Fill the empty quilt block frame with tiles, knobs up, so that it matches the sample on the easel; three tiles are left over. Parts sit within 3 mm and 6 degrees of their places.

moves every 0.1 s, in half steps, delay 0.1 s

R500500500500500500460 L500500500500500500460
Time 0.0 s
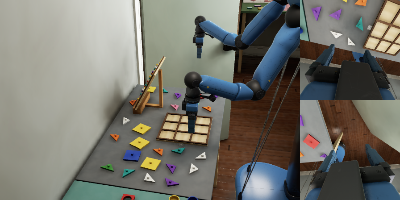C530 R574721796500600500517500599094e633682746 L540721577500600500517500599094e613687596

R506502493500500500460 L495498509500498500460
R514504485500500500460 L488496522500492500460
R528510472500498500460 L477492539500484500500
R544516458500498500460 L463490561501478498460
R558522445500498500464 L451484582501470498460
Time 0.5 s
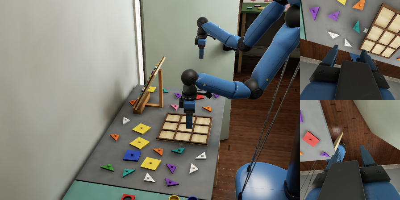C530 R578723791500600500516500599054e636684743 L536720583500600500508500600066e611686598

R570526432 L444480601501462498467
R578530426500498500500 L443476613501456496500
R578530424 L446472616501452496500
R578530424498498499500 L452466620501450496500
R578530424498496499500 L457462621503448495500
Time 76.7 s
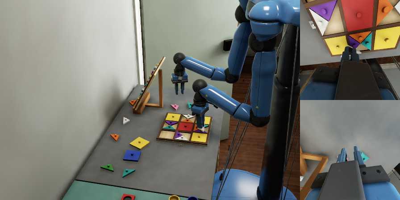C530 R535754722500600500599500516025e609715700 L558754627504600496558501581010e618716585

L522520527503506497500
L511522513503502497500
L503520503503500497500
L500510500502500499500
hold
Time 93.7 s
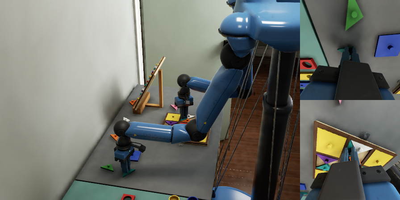C530 R537763663500600499595500532010e615715653 L462764554500600499545501589010e542709551

L517470515500496500500
L529472524500492500500
R500494500 L541476534501490498500
R500484500 L554482545501488498500
R501474502500500500507 L564488554500486500500
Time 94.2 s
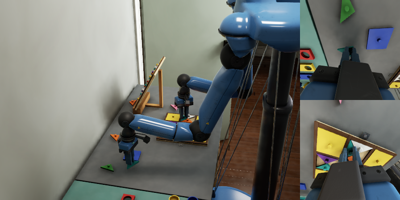C530 R537762663500600499595500532018e615715653 L468756559500600499540501592010e546711553

R504470516 L574494563501484498500
R508472531500498500500 L581498569501482498500
R515484552500494500500 L583500570501480498500
R522496572500492500500 L583502570501480498500
R533500594502492501500 L583502570501480498500
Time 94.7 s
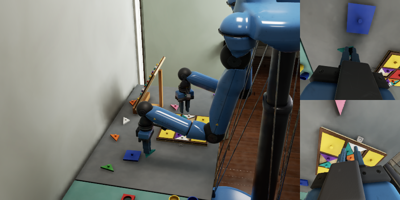C530 R539756670500600499594500534025e614715652 L489754577500600499525501597010e562715554

R543500609502490501500 L583500570502480499500
R555500612502488499500 L582500572502480499500
R562500610502488499500 L582500572501480498500
R570500603502488499500 L582500572501480498500
R577500599502488499500 L583502570503482497500
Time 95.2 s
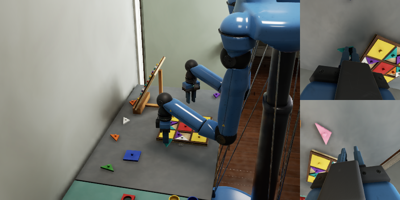C530 R552756699499600499590501544025e610716648 L512754596501600499506501600010e574716552

R585502593502488499500 L576502566503482497500
R591502586502488499500 L569502560501484498500
R596500582501488498500 L557504550501486498500
R598500574501488498500 L545506541502490499500
R588500559502490499500 L533512530504492499500
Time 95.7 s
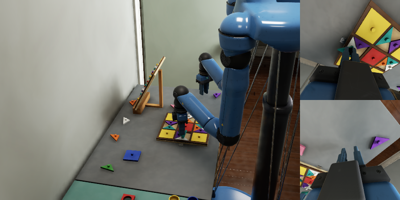C530 R575756724499600499584501554025e604716652 L532755613502600499489501599010e576716551

R575502543502492499500 L522516520506494500500
R557510528 L510518511508498500500
R537518518501498498500 L503516505508500500500
R516512509501498498500 L500510500
R503504503 L498504499502500501500
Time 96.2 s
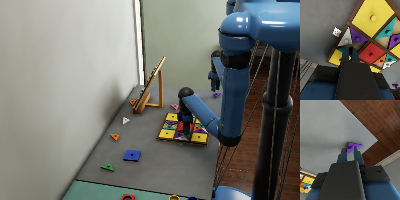C530 R594758735499600499581501559025e603716658 L537759618502600505485495599010e577716549

hold
R500500500
R502502501
R502510501 L502504501
R502518501 L502510501
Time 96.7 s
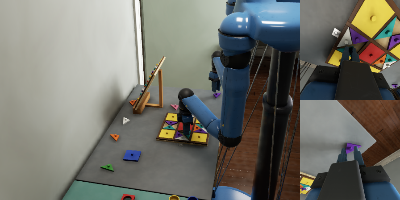C530 R594759735500600499581501559025e603716658 L537759618502600506485494599010e577716548

R502524501 L500510500
R502524501 L500506500
R502516501 L499504498
R501510498501500498475 L498502493
R500506500 L499500496496500501500
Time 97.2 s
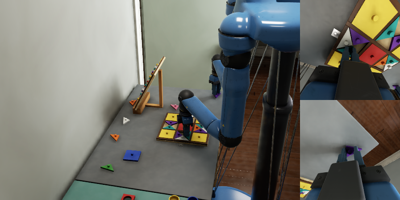C530 R595765736500600499581501559025e603716657 L537762618502600506485494599010e578716548

R500502500 L500500500493500502500
L499502502491500504500
L502504501491500502500
L503506503496500501500
L503508503
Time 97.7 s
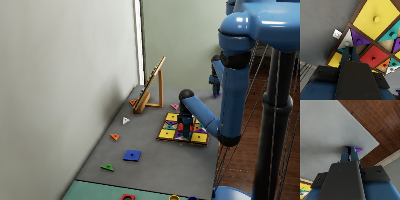C530 R595765735501600500581500559010e603716657 L537762617500600500485500599010e577716550

hold
hold
R500486500 L502502501498500499514
R498474499 L502500501498500499508
R491468495
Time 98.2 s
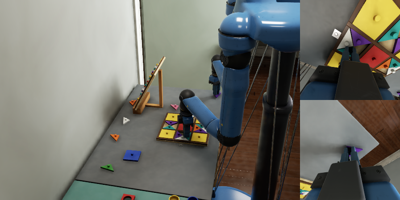C530 R595764735501600500581500559010e603716657 L537763618499600499485501599010e576716550

R482468489500498500500
R472472480500496500500 L502498501
R460476473498496501500 L500494500
R448482461498494501500 L500484500502500501500
R439488451498492499500 L496474499502502501507
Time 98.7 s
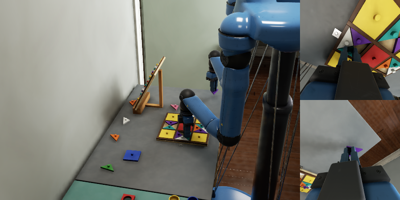C530 R588756731501600499579500561010e603716655 L537762618500600499485501599018e576716550

R432494438498490499500 L485470500500508500500
R427498431498490499500 L468472502499514502500
R430500428498490499500 L445484504501526502500
R436500423498490499500 L422494506501538504500
R439500418496490499500 L399498506500548506500
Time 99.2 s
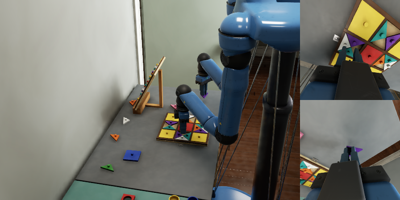C530 R570754714502600499573499568010e607716648 L530756618498600500497500600025e574716554

R444500415496490501500 L382500508500556508500
R451500410498490501500 L375500510502560509500
R456500408498490499500 L375498510504560509500
R464502403496490499500 L375498510504560507500
R468500404496490499500 L377498511504560507500
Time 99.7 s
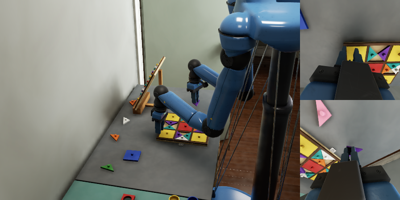C530 R555754690504600498566499575010e615715645 L498756621493600504548500588025e560713565

R475500408496490499500 L375498512506562508500
R481502416496492501500 L375500512506562508500
R486506430498494501500 L377498513507560506500
R490508446498494499500 L381498512507558504500
R494512461499496498500 L396498510507552504500
